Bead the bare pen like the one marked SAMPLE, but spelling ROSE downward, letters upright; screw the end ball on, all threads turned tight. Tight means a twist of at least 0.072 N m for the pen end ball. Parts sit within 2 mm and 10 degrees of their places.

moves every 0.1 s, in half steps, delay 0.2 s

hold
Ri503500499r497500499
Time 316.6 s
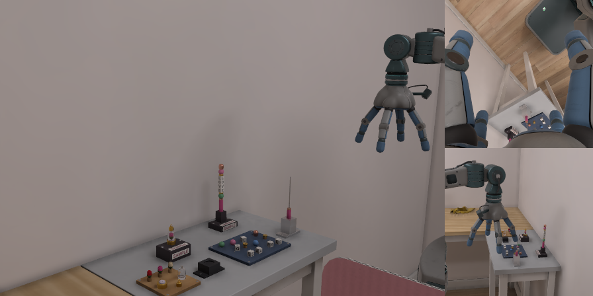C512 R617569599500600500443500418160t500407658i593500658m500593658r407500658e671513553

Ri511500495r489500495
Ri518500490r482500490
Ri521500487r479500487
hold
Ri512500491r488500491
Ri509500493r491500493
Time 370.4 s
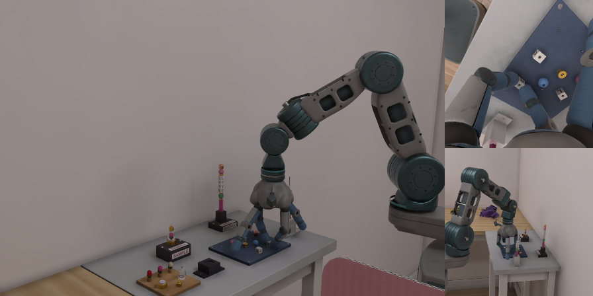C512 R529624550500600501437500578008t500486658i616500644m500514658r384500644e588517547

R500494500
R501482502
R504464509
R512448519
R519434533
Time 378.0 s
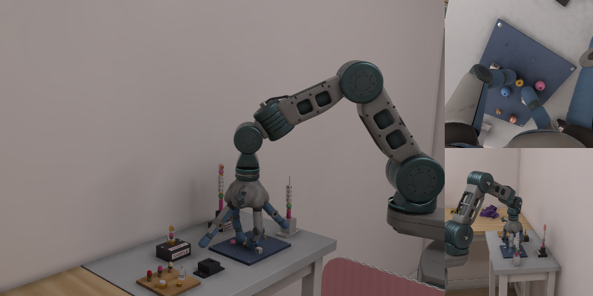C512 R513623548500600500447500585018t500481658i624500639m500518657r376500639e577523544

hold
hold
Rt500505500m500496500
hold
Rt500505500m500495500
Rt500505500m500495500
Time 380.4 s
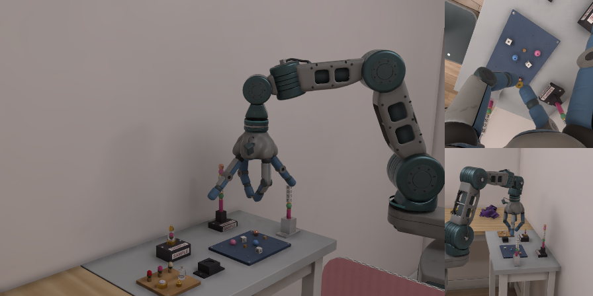C512 R519592553499600500447499585009t500486657i621500641m500514657r379500641e591516547

R572462568499468498500
R569480567499464498500
R563494561502468499500
R551504547502474499500
R536508531499482498500
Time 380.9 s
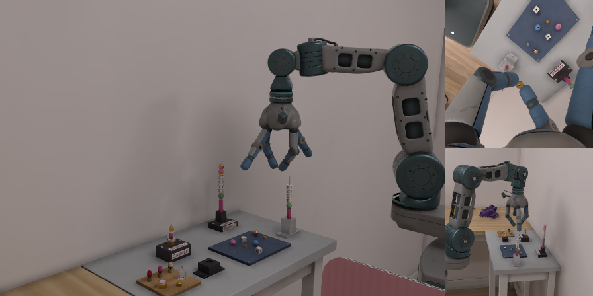C512 R536578570499600500431500572009t500486657i621500641m500514657r379500641e607513553

R517506517499490498500
hold
hold
hold
hold
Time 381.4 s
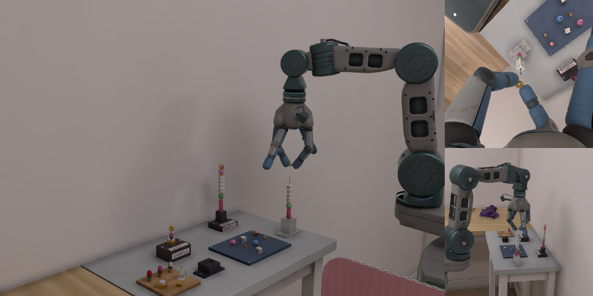C512 R544579578500600500421500561009t500486657i621500641m500514657r379500641e613512556

R498516501
R496528500
R496530500
R498524501
R500518500
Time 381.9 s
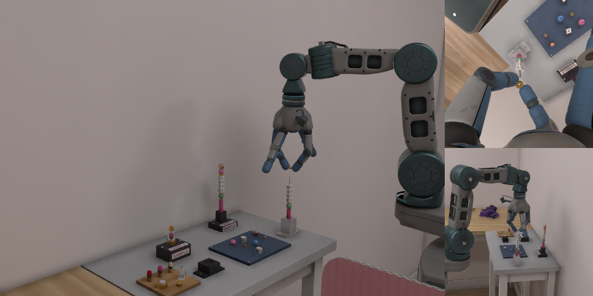C512 R544582578500600500421500561009t500486657i621500641m500514657r379500641e612512556

R500514500
R500512500
R500512500
R500514500
R500518500
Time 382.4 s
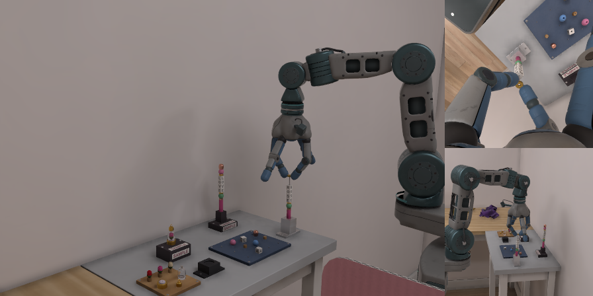C512 R543587578500600500421500561009t500486657i621500641m500514657r379500641e611512556

R500520500
R502520499m500499499
R500514500t500501500m500499500
Rt500499500m500501500
Rt500496500m500503500
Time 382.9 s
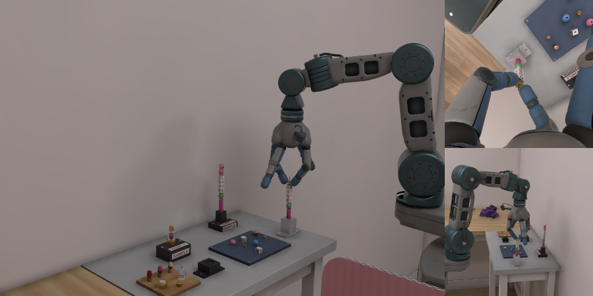C512 R543592578500600500421500561009t500486657i621500641m500514657r379500641e611513556

Rt500495500m500504500
Rt500496500
Ri502500498r498500498
Rt500499500m500501500
Ri503500498m500501500r497500498
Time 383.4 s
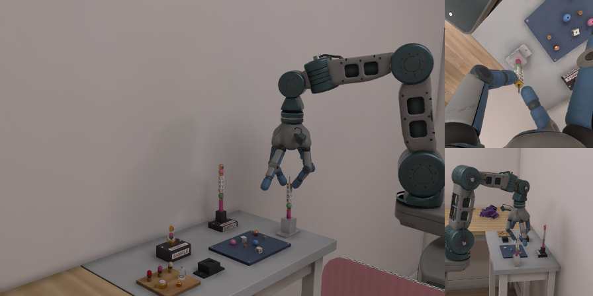C512 R543593578500600500421500561018t500481658i621500641m500518657r379500641e611513557

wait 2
R500478500i501500499r499500499
R500458500
R496452495
R485460489
R465484475500502500500
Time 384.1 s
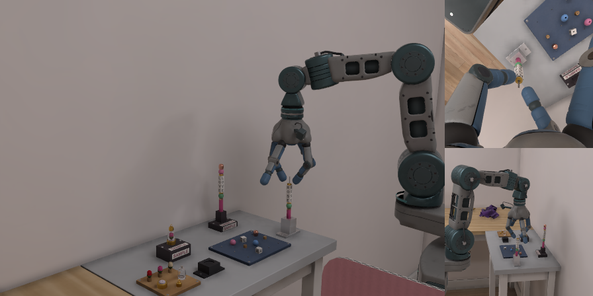C512 R543588578500600500421500561020t500481658i624500639m500519657r376500639e611512556

R445508464
R431530454500502500500
R422544449500504500500
R423556446500506500500
R424562448501506502500
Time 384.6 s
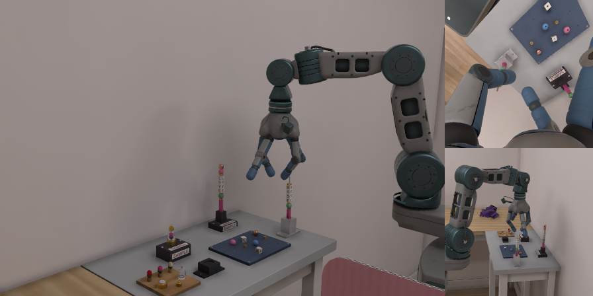C512 R533586570500600500422500562020t500481658i624500638m500519657r376500638e603514554

R427566451501504502500
R432568453501504502500
R439570459501504502500
R450568466501504502500
R468558478
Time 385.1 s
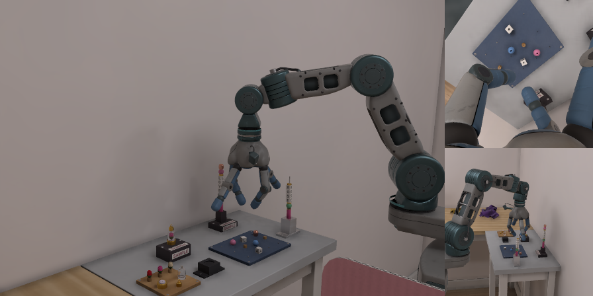C512 R513603557501600500425501566020t500481658i624500638m500519657r376500638e582520549

R483544489499502503500
R495524498
hold
hold
hold
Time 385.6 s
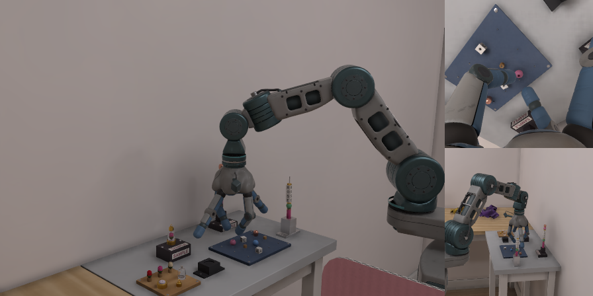C512 R505616551500600500427500568020t500481658i624500638m500519657r376500638e573526546

R501512502
R500526500
R500532500
R500528500
R501520502
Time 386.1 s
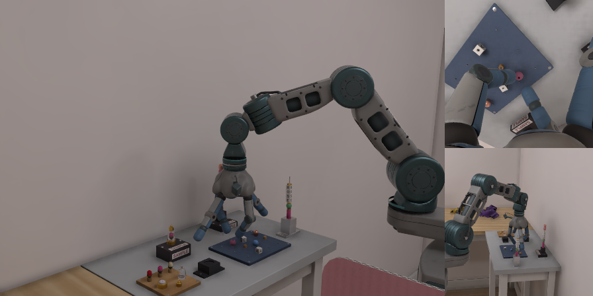C512 R505619551500600500427500568020t500481658i624500638m500519657r376500638e572526546

R501514502
R500508500
R500506500
hold
hold
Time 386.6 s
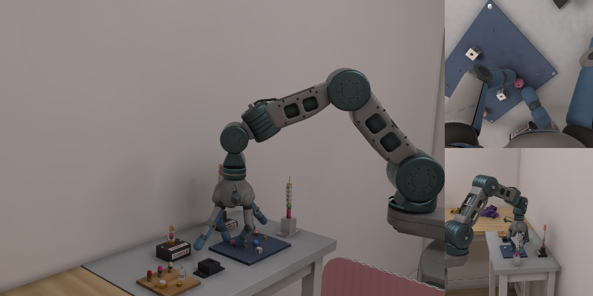C512 R505624551500600500427500568020t500481658i624500638m500519657r376500638e571528547

Rt500505500m500495500
hold
Rt500505500m500495500
Rt500505500m500495500
Rt500502499m500497498
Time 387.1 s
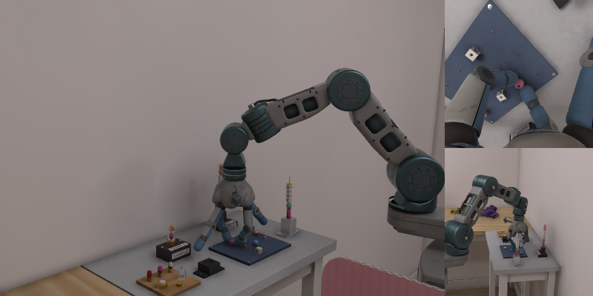C512 R505624551500600500427500568012t500485658i624500638m500516658r376500638e571528547

Ri498500502r502500502
Ri497500503r503500503
hold
hold
Ri498500501r502500501
